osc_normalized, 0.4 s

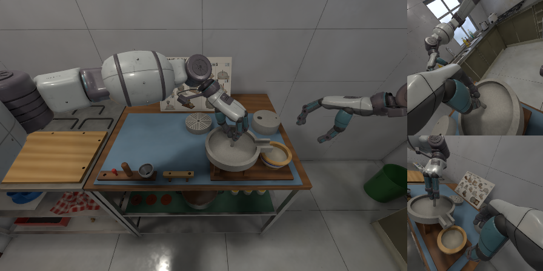R 631 -384 224, -1 29 -96, 87 48 14, 68, tips 21 14 153, 30 102 155, 6 102 155. L 630 -106 197, -2 -19 -98, 49 85 -18, 0, tips 22 -47 153, 30 -70 155, 6 -63 154. Base. Head 0 46. Camera 200 0 635, 70 0 -72, 0 -100 0

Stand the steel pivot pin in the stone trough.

[0.000, 0.000, 0.000, 0.000, 0.000, 0.000, -0.14, 0.000, 0.000, 0.000, 0.000, 0.000, 0.000, 0.000, 0.000, 0.000, 0.002, 0.000, -0.066, 0.000, 0.000, 0.000, 1.00, 0.009, -0.006, 0.001, -0.004, 0.007, -0.001, 0.000, 0.000, 0.000, 0.000, 0.000, 0.000, 0.000, 0.000]
